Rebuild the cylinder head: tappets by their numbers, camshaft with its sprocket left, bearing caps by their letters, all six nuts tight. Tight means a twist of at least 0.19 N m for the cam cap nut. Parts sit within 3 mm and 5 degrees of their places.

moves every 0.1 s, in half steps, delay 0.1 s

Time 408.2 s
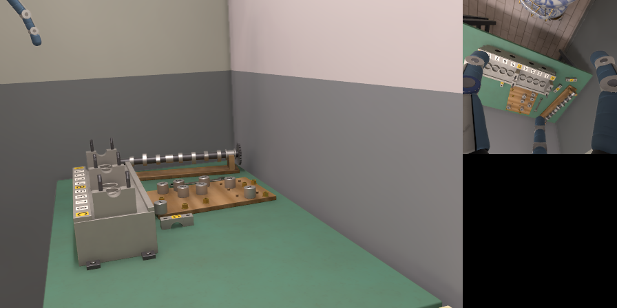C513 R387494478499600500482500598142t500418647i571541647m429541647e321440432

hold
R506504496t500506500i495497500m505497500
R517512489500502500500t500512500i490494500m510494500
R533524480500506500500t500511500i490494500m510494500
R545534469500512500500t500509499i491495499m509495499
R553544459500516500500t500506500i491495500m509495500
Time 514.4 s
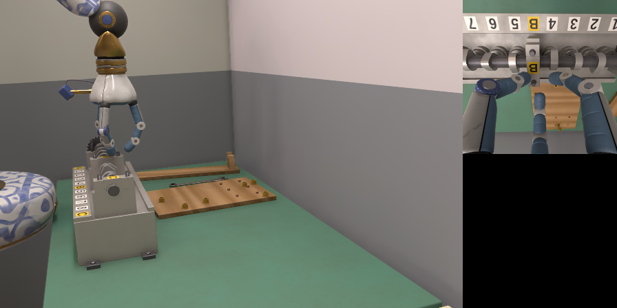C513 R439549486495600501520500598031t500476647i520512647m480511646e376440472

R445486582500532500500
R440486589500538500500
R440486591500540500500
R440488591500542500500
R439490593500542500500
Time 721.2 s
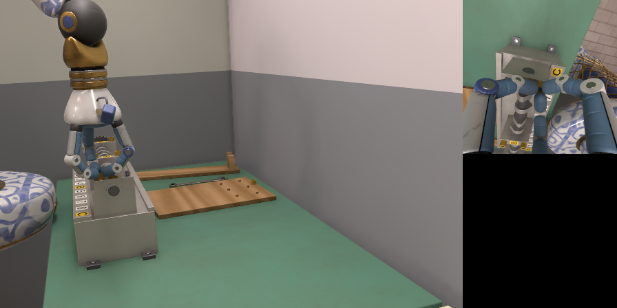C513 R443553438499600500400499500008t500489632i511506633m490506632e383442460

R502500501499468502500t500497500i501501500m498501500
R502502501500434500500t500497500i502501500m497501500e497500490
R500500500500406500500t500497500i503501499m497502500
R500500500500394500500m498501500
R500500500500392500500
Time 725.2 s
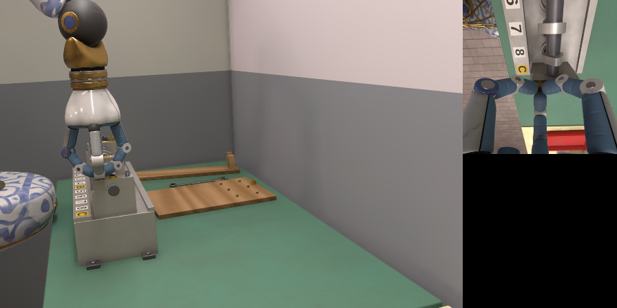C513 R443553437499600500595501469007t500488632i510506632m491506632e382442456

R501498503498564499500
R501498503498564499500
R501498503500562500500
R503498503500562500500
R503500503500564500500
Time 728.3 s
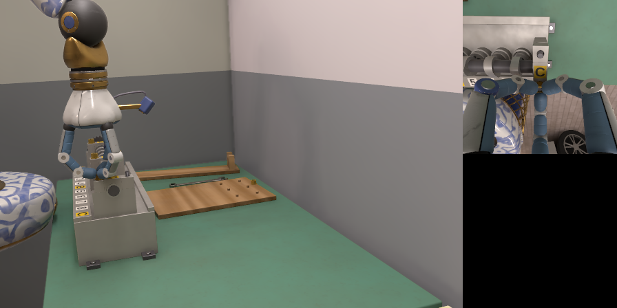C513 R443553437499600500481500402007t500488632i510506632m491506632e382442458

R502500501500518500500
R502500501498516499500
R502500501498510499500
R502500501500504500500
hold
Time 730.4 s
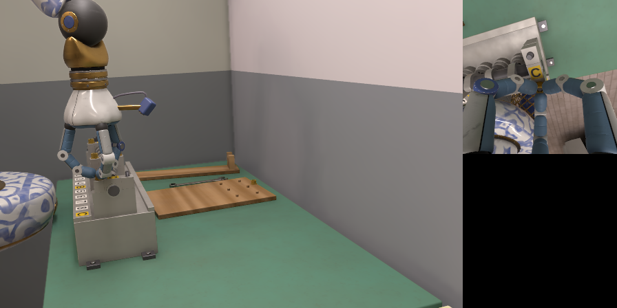C513 R443553438499600501456500410009t500487632i511506633m490507633e383442459

Rt500497500i504502500m497501500
Ri503501500m497501500
Ri501501500
Rm498501500
R502498501
R509492512m499500500
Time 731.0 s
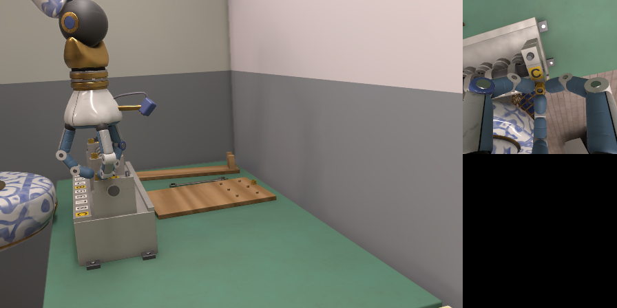C513 R443553438499600501456500410017t500484632i514508633m486509633e383442458

R516486525500498500500t500498500i501501500m498500500
R532486548500490500500
R545488569500478500500
R554494581500462500500
R557498589500448500500e542512490
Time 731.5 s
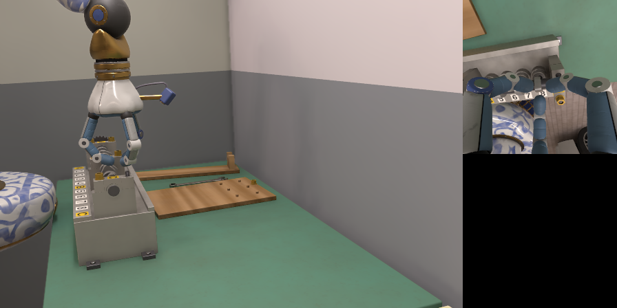C513 R452550450498600500467499405020t500482632i515509633m484509633e385443460

R560502592501442498500
R562506593503440499500
R560512592503440499500
R559518589501442498500
R559522589501440498500
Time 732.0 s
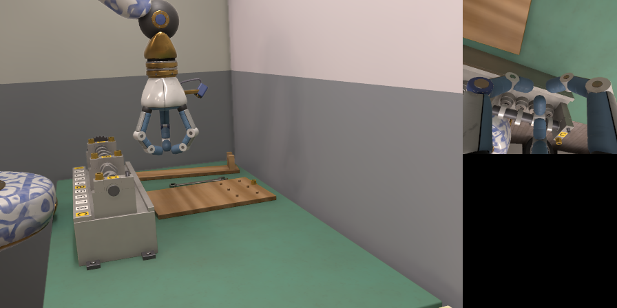C513 R469552474498600499522500403020t500482632i515509633m484509633e400448458

R559528589501440498500
R560532587503440499500e577554511
R558534587503440499500e577560515
R558538587501440498500e573564526
R556540586501440498500
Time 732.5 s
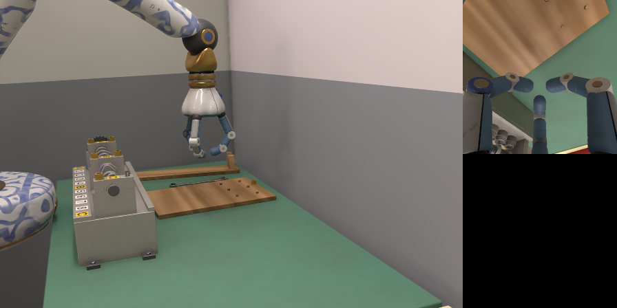C513 R486561498498600499572501430020t500482632i515509633m484509633e422462461

R557542584501440498500
R558542582501440498500
R559542585501440496500
R557544584501442496500
R551548576501452498500
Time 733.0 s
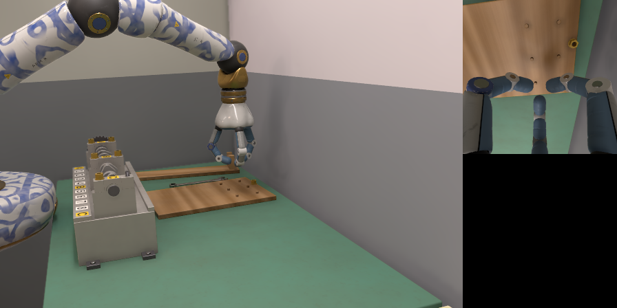C513 R503572521499600499598501480020t500482632i515509633m484509633e439483474

R547550566501466498500
R533544544501482498500
R518536526501492498500
R509520510
hold
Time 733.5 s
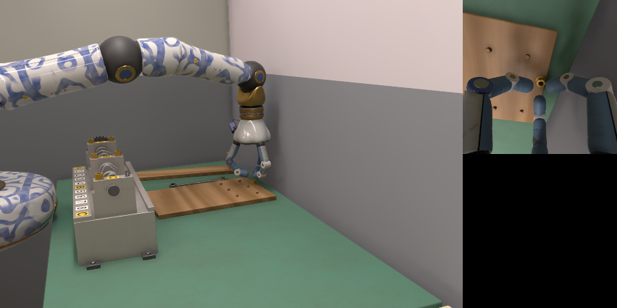C513 R512583534498600500600502503020t500482632i515509633m484509633e445506491

R501500498
hold
R500500500
R500508500501498498500
R500516500
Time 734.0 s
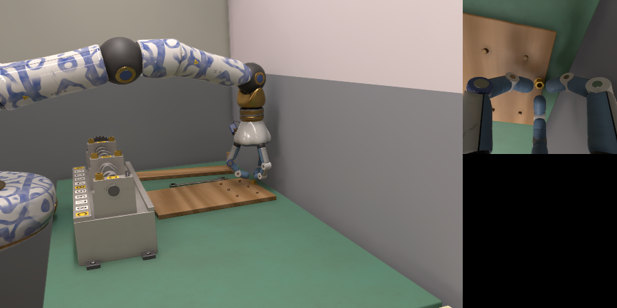C513 R512584534499600500600501503020t500482632i515509633m484509633e445507491

R500516500500496500500
R500514500t500503500i498498500m503499500
R500508500t500505500i496497500m505498500
Rt500505500i496497500m505498500
Rt500504501i495498500m505497500
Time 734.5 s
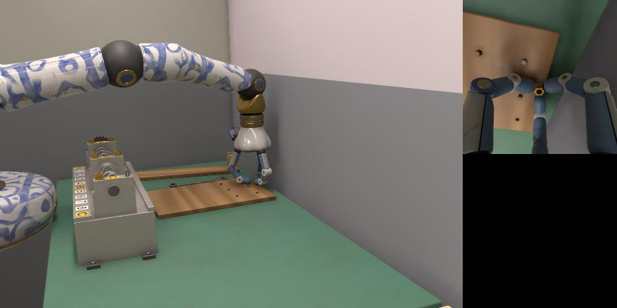C513 R512588534500600500600500505014t500485632i513507633m487508633e445508491

Rt500504501i495498500m505497500
Rt500500499i499500499m501499499
Rt500502497i496498496m504497496
Rt500504496i494496494m507496494
hold
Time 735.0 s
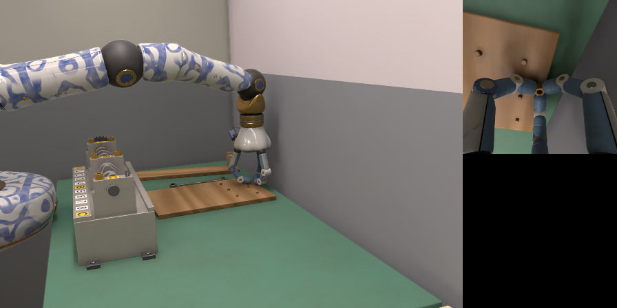C513 R512588534500600500600500505010t500487632i511506633m489506633e445508491

hold
R499498497
R496484492t500503498i496498497m505497496
R493470485500496500500
R482458468500484500500e497448448
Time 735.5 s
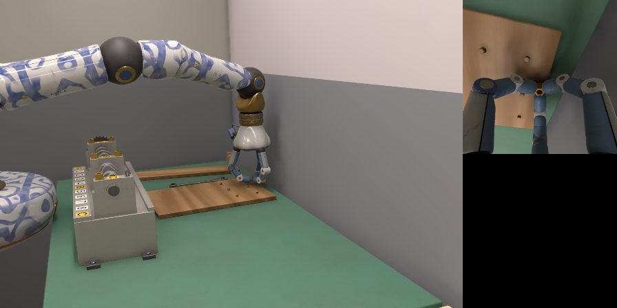C513 R511585533500600500600500505010t500487632i511506633m489507633e445507490

R470456447500472500500e493428425
R461458431500454500500e486422416
R456464427500440500500i494497497m506496496e479430416
R455468424499436502500t500504497i494497496m506496495e477444417
R455470424499434502500m507496495
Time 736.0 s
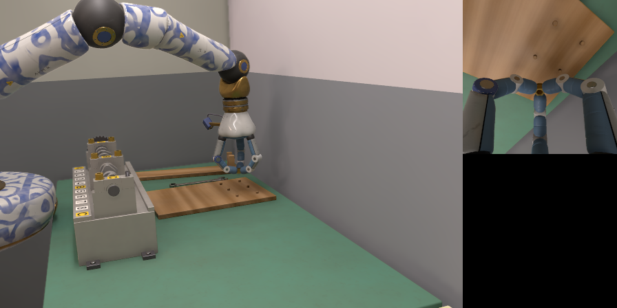C513 R502575517501600500590499543010t500487632i511506633m489506633e442488471

R458472423499434502500
R458474423499434502500i494496496
R456476422499434502500
R456476422499434502500e461474424
R457474425499434504500e461480426
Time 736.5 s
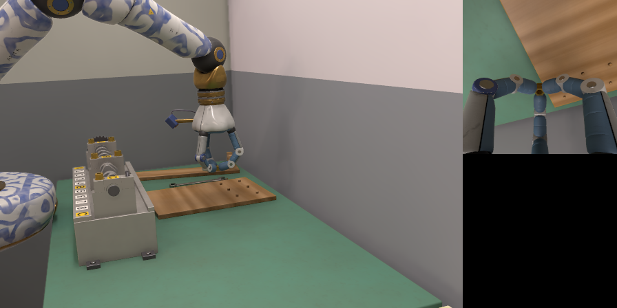C513 R489568496501600500548500588010t500487632i511506633m489506633e432475450

R458474423499434504500e455480431
R456476422499434502500e450482433
R456476422499436502500e445484434
R456474422499436502500e445488435
R457474425499436502500e441494439
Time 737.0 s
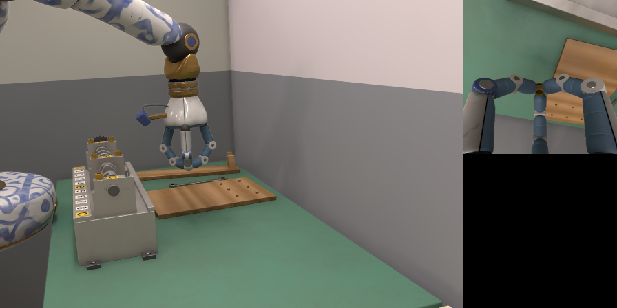C513 R476561476500600500487500599010t500487632i511506633m489506633e417470431

R457476425499434502500
R457476425499434502500
R458476423499436502500
R456476422499438502500
R456478427500452500500e435512449
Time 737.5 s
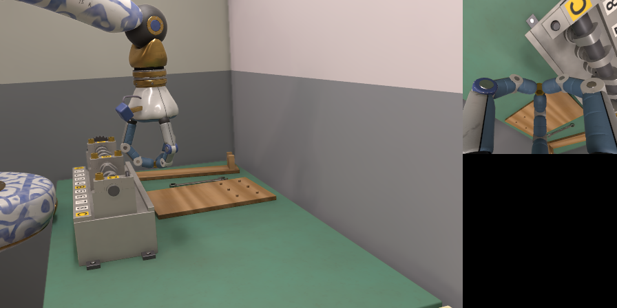C513 R463554455499600500432500574010t500487632i511506633m489506633e399469416

R460482433500468500500
R472490447499484502500
R481496465
R491500484t500503498i495497497m505496496
Ri496498497m504497496
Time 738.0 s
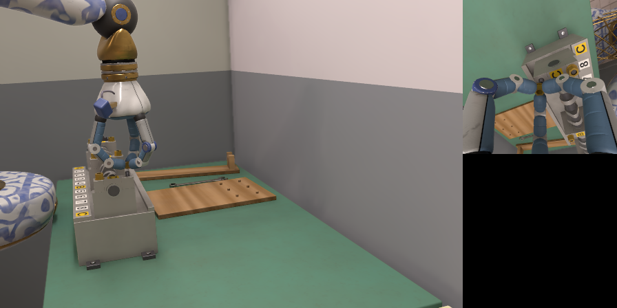C513 R455551441499600500419499558010t500487632i511506633m489506633e384471407

R500500500
hold
hold
R500502500
R499506502
